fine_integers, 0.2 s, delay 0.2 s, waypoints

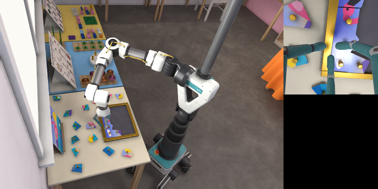R 452 -336 58, -6 2 -100, -62 78 5, 22, tips 0 -17 199, 15 9 199, -15 9 200. Base. Camera 1061 311 1328, -58 -39 -72, -67 72 16
45237,-33609,5822,10124,-29193,-593,2166,0,-1745,19918,1476,860,19944,-1479,870,19985,0,0,0

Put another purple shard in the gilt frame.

49856,-41544,4327,14077,-28052,-46,2087,0,-1751,19915,1481,870,19939,-1459,847,19979,-3,23,3
